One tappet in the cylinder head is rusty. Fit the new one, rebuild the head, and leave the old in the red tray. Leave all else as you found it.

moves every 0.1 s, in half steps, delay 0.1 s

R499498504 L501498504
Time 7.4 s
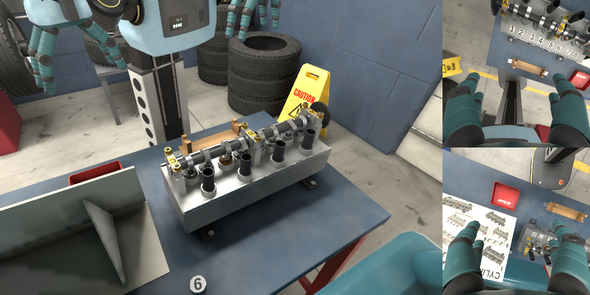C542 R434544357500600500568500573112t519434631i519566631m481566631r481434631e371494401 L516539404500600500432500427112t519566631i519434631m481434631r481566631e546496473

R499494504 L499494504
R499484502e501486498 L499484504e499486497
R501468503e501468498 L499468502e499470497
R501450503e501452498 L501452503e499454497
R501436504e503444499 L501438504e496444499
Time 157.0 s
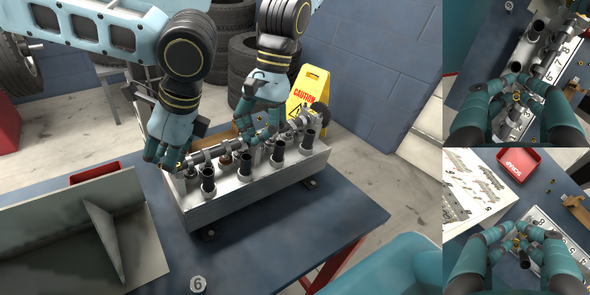C542 R472575332472596507523499597002t519489630i519507629m481513631r481487631e414504340 L514576349487596475411500546001t519509630i519491629m481487631r481513631e561491421

R504498486500360500500i500488494m500483492r500517493 L513498502498358499500i500512494m500516493
R508498488500360500500i500491495 L514498504498358499500t500497499i500506498m500512495r500487495
R509498489499360502500t500499500i500500499m500493497r500507497 L513498509498358499500t500503502i500496502m500502499r500497499e460496462
R512498493500360500500t500496501i500505502m500497499r500503499 L512498510500358500500t500504502e457502460
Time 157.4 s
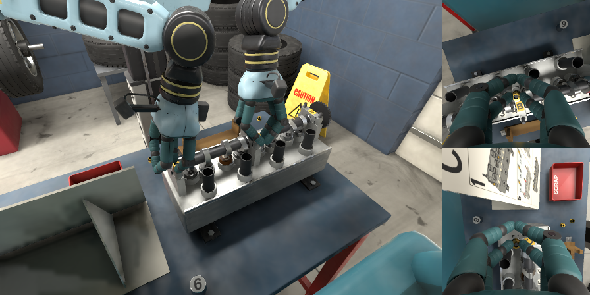C542 R472575329476596485447500585000t519492629i519504628m481512630r481488630e412500340 L517576349509596473405500469000t519506628i519495628m481488630r481512631e556487416

R515498495500360500500 L510498514500358500500t500503501i500496501e455508459
R516498498500360500500t500500501i500501501m500494498r500506498 L509498515500360500500t500497498i500504498m500509496r500490496e461510465
R516498501500360500500t500505498i500493497m500487495r500513495e451484499 L505498518498360499500t500492496i500512494m500516493r500483492
R516498505500360500500t500509496i500488494m500483492r500517492e450486500 L502498518498360499500t500492496m500516493r500483492
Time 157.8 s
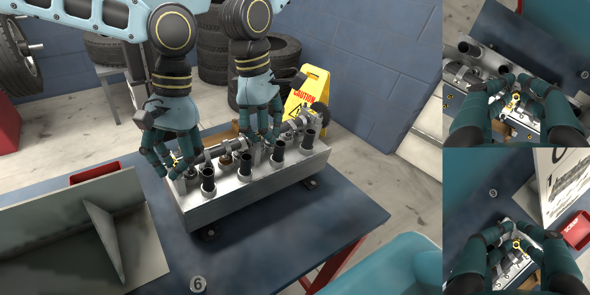C542 R475575327494596472402500521003t519489630i519507629m481513631r481487631e406498339 L520576351525596487455500410001t519509630i519491629m481487630r481513631e550487410

R514498507500360500500e444490502 L500498519501360498500t500497499i500506498m500512495r500487495
R514498512501360498500t500503499i500495498m500487495r500512495e446496503 L495498518501360498500t500504502i500495502m500503499r500497499
R510498514501360498500t500496502i500505502m500497499r500502499e455498504 L492498519500360500500
R509498515499360497500 L489498517500360500500t500503501i500496501m500503499
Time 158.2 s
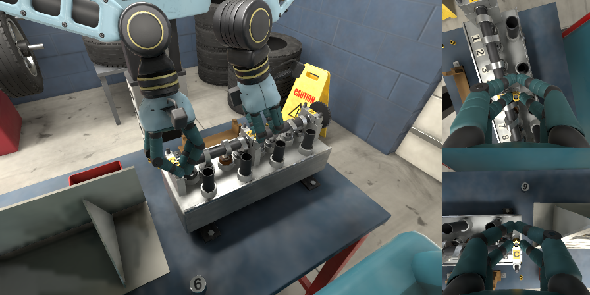C542 R478575328515596476416500445000t519492628i519504628m481512631r481488630e398496339 L520576354527596510532500405000t519508629i519494628m481487630r481512631e545490406

R507498519499360497500r500503499 L488498514500360500500t500497498i500504498m500510496r500490496
R505496518501360498500t500503499i500496498m500490496r500510496 L488496511500360500500t500491496i500512494m500516493r500483492
R501496517500360500500t500508496i500489494m500483492r500516493 L485496509500360500500i500512494m500516493
R498496518500360500500t500508496i500488494m500482492r500516493 L484496506500360500500i500509496
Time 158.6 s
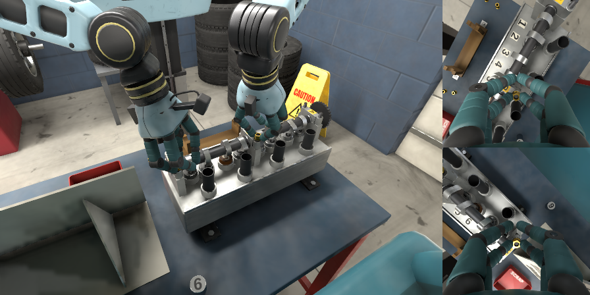C542 R480575330528596494480500402002t519489630i519507629m481513631r481487631e392497340 L518575356512596526590500457000t519507628i519494628m481488630r481512631e544494405

R495494518501360498500m500483492 L484496502500360500500t500501500i500499500m500507497r500493497
R493494517501360498500t500499500i500501500m500492497r500507497 L486496500500360500500t500504502i500495502m500502499r500497499
R492496516501366498500t500496502i500505502m500497499r500503499 L488496497499368502500
R492492512501402498500i500505502e533508498 L492494497501404503500t500501500i500499500m500506498r500494498e523488520
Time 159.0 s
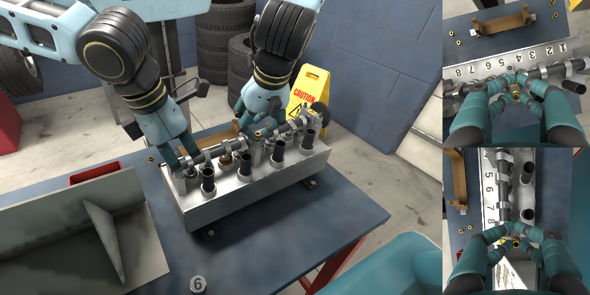C542 R479575333524596516555500416000t519492628i519504627m481512630r481488630e394501340 L515575357491596527594500534000t519508629i519493628m481487630r481513630e548495408

R495488508t500499501i500501501m500494498r500506498 L496488499501446503500t500495498i500508497m500513495r500487495e512490510
R497482505t500505498i500493497m500487495r500513495 L497482501t500492496i500512494m500517492r500483492
R498476503t500508496i500488494m500483492r500517492 L498476503t500493497i500511495m500516493
R499472502t500507497i500489495 L498472503t500497499i500504498m500512495r500488495
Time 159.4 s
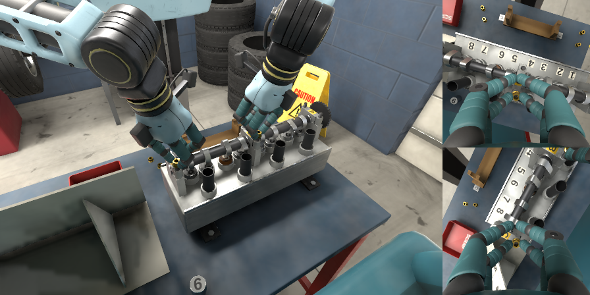C542 R478573335516596525584500446000t519490630i519506628m481512631r481487631e397501339 L513574356479596521572500570000t519507629i519495628m481488630r481512630e551493411

R499472502t500503499i500496498m500487495r500512495 L501470503t500504501i500495502m500502499r500497499
R501480503t500496502i500505502m500497499r500502499 L501478503
R501488503t500496501 Lt500503501m500503499
Rr500503499 Lt500497499i500504498m500510496r500490496
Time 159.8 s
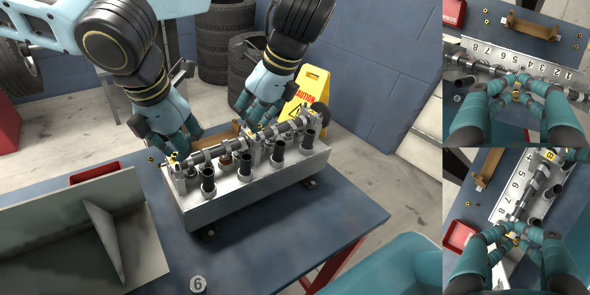C542 R478569335516596525585500447000t519491629i519505628m481512631r481487630e396500339 L513569356479596521572500570001t519509629i519492629m481487630r481512631e552491411

Rt500503499i500496499m500490496r500510497 Lt500492497i500511495m500516493r500484493
Rt500508497i500489495m500484493r500516493 Lt500491497i500512495m500517493
Rt500509496i500488494m500483492r500517492 Lm500516493r500484493
Rt500506497 Lt500502501i500498501m500506498r500494498
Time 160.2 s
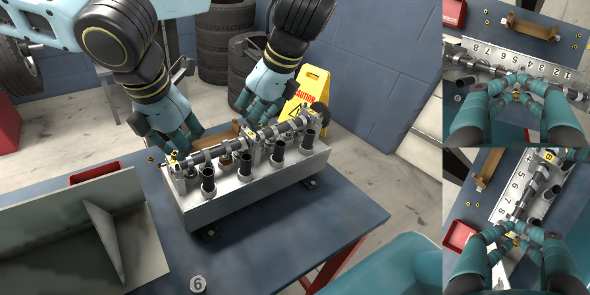C542 R478568335515596525585500447000t519491629i519504628m481512631r481487630e396499339 L513569356479596521572500570000t519507628i519495627m481488630r481512630e552490411

Rt500498501i500502501m500494498r500506498 Lt500504501i500495502m500502499r500497499
Rt500496502i500505502m500497499r500502499 Lt500504501
Ri500505502 Lt500501500i500499500m500506498r500494498
Rt500499500i500501500m500494497r500506498 Lt500495498i500508497m500513495r500487495
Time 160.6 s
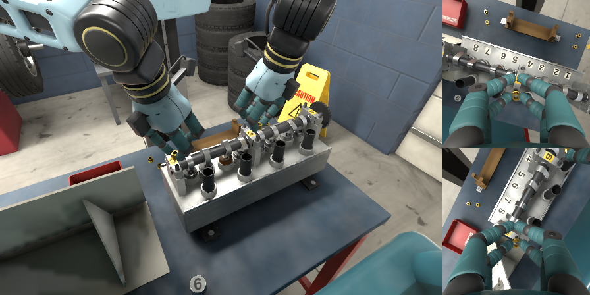C542 R478568335516596525585500447000t519490629i519505628m481512631r481487630e396499339 L513569356479596521572500570002t519510630i519491629m481486630r481512631e552490411

Rt500505497i500493496m500487494r500513494 Lt500492496i500512494m500517493r500483492
Rt500508496i500488494m500483492r500517493 Lt500492497i500511495
Rt500508497 Lt500499500i500502499m500509497r500491496
R488498514500502500500t500502500i500497499m500489496r500511496 L508498517500506500500t500504502i500495502m500503499r500497499
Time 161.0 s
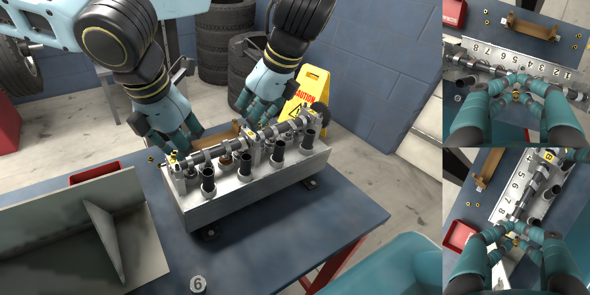C542 R478568335516596525585500447000t519491628i519504627m481511630r481487630e396499339 L513569356479596521572500570000t519507628i519495628m481488630r481512630e552490411

R468500534500506500500t500496502i500505502m500497499r500503499 L519500541500516500500m500503499
R443502558500510500500i500505502 L537502572498530499500
R420506579499514502500 L551504601498542499500t500496498i500505498m500510496r500490496
R406526592499518502500t500503498i500496498m500490495r500510496e403500525 L561508622500550500500t500491496i500512494m500517493r500483492
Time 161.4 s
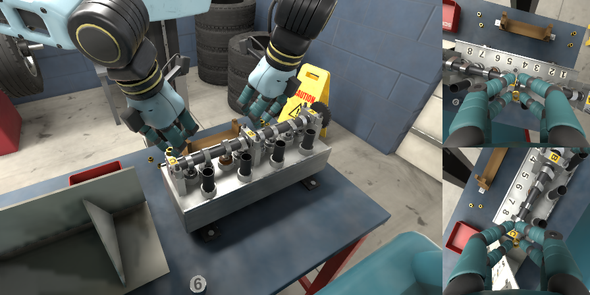C542 R474569338516596524583500444001t519489630i519506628m481512631r481487630e391499340 L516569361481596522577500564003t519510630i519491629m481487631r481512631e555489415

R405554593499520502500t500508496i500488494m500483492r500517492e410512527 L569514636503556499500i500512494
R410584589502520501500t500509497r500517493e421526529 L571524640503558499500m500516493
R416602584502520501500t500506498i500491496e436534528 L571534640503560499500t500502501i500498501m500506498r500494498
R420614582502520501500t500498501i500502501m500494498r500506498 L568554633503562499500t500504502i500495502m500502499r500497499e550532599
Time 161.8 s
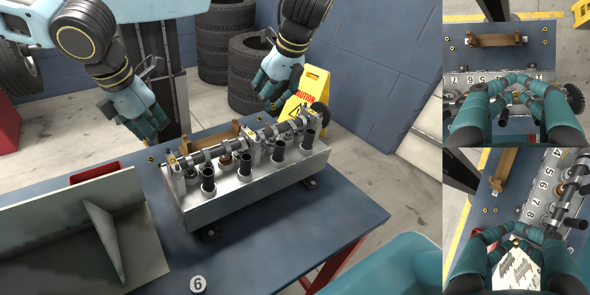C542 R459576352518596521577499436000t519492628i519504627m481511630r481487630e376500344 L527571381488596526592501539000t519506628i519495628m481488630r481512630e566488429

R422616578500522500500t500496501i500505502m500497499r500503499 L562574624503562499500m500503499e542560592
R423616577499522502500t500496501i500505502 L556598611503562499500t500500499i500500499m500507498r500493498e534576582
R426616576499520502500t500499500i500500501m500493497r500507497 L548616598501562498500t500494497i500508496m500514494r500487494
R436612565501516503500t500506498i500492496m500486494r500513494e472558527 L541630584501560498500t500492496i500512494m500517492r500483492e514580545
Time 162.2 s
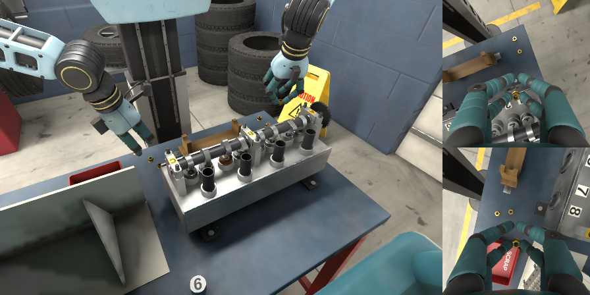C542 R447595365521596519568500427002t519489629i519507628m481512631r481487631e368507349 L538582401497596529600501506002t519510630i519491629m481487631r481512631e573495445

R452604548500512500500t500508496i500488494m500483492r500517492 L535636571499560497500e502582530
R469588530500508500500t500507497r500516493 L528632556499552497500t500498499i500504499m500511495r500489495e496580517
R486568515t500502500i500497499m500489496r500511496 L519622541499540497500t500504502i500495502m500502499r500497499
R493544507t500496502i500505502m500497499r500503499 L511600527500526500500
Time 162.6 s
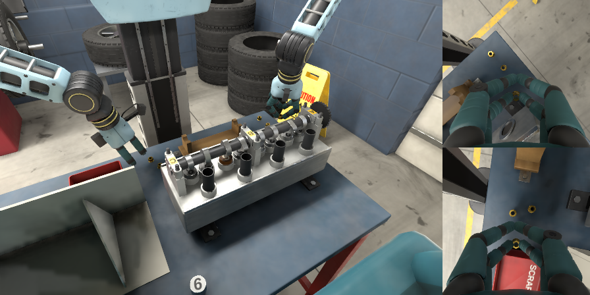C542 R438613373521596517562500422000t519492628i519504627m481511630r481488630e365516352 L544604413507596528596501474000t519507628i519495627m481488630r481512631e574508451

R498524503 L505576515m500503499
Rr500503499 L501548506498506499500t500497499i500504498m500510496r500490496
Rt500503499i500496498m500490496r500510496 L498526503t500491496i500512495m500517493r500484492
Rt500508497i500488495m500483493r500517493 L499510502i500512495r500484492
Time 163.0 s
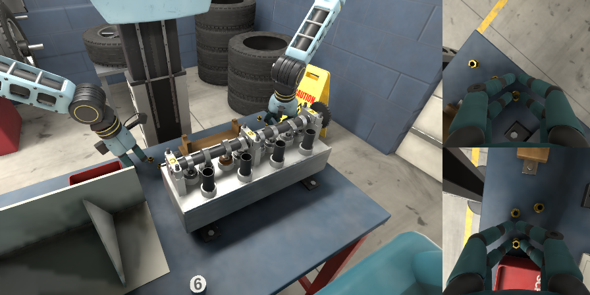C542 R437619374521596517562500421003t519488630i519508629m481512631r481487630e366519352 L546618416510596528593501463002t519510630i519491629m481487630r481512631e573515449

Rt500508497i500488495 Lm500516493
Lt500502501i500498501m500506498r500494498
Rt500499501i500502501m500494498r500506498 Lt500504501i500495502m500503499r500497499
Rt500496501i500506502m500497499r500503499 Li500495502
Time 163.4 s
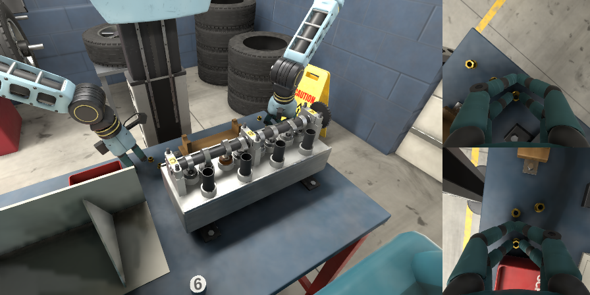C542 R437619374521596517562500421000t519492629i519503627m481511630r481488630e367519352 L545619416511596527593500463000t519507629i519495628m481488630r481512630e573515448

Rr500503499 Lt500499500i500499500m500506498r500494498
Ri500503501 Lt500494498i500508497m500513495r500487495
Rt500503499i500497499m500492497r500509497 Lt500492497i500512494m500516493r500484493
Rt500508497i500489495m500486493r500515493 Lt500493497i500511495
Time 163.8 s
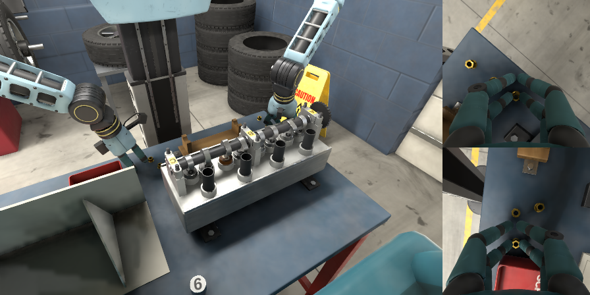C542 R437618374521596517562500421004t519488630i519508629m481512631r481486631e367519352 L546619416511596527593500463000t519508629i519493628m481487630r481512630e573515449

Rt500509496i500487494m500484492r500517492 Lt500499499i500502499m500509496r500491496
Rt500506497i500490495 Lt500504501i500495502m500503499r500497499
Rt500502499i500496498m500489495r500511495 Lt500506502i500493502m500501500r500499500
Rt500494502i500507502m500499499r500502499 Lt500509502i500490502m500497500r500504500
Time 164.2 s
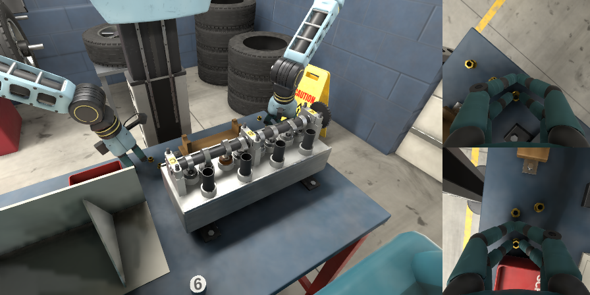C542 R437619374521596517562500421000t519492628i519504627m481511630r481488630e367519352 L546619416511596527593500463000t519508629i519494628m481487630r481512630e573515449

Rt500489503i500515504m500507501r500494501 Lt500510502i500489502m500494501r500507501
Rt500489502i500516503m500508501r500493501 Lm500493501r500507501
Rt500493501i500511502m500508501r500493501 Lm500493501r500507501
Rm500507501r500494501 Lm500493502r500507502
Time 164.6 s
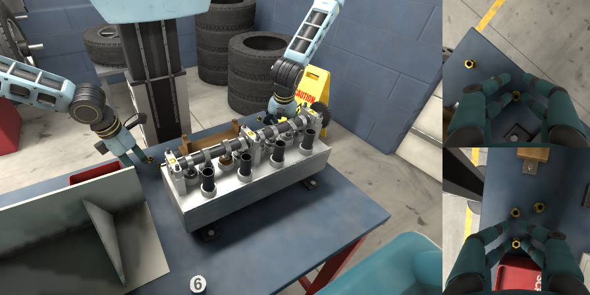C542 R437618374521596517562500421016t519483631i519515630m481515631r481484631e367519352 L546619416511596527593500463019t519518631i519483630m481485630r481515630e573515448

Rr500495500 Lm500493502r500507502
Rm500504500
Rr500497500 Lm500494502r500506502
Rr500501500 Lr500506501
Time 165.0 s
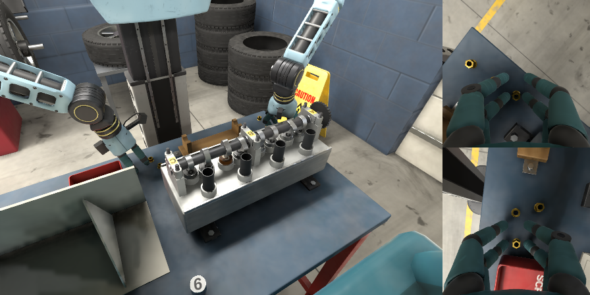C542 R437618374521596517562500421023t519480631i519519631m481521631r481478631e367519352 L545619416511596526593500463022t519520631i519481631m481482631r481518631e573515449

Lm500494502r500506501
hold
Rm500500501r500502500
hold
R500488500 L499490504500502500500m500497501r500500501
R503462499500504500500m500499500 L499466502500506500500
R510432492499516502500 L500432500501524503500r500498500
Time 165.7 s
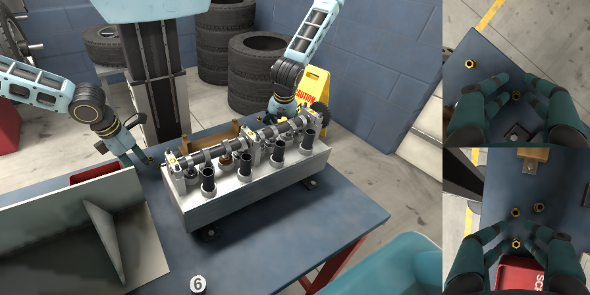C542 R437618374521596517562500421023t519480631i519519631m481522631r481480631e366519352 L546618416511596526593500463022t519520631i519481631m481480631r481522631e573515449

R523406479497538505500 L501400496497552508500m500501500e513462549
R539390463496564509500m500499500 L501384491497582512500m500502499r500498499
R554382447494588513500 L502378482497604515500
R566380436496604517500 L506378473499616516500
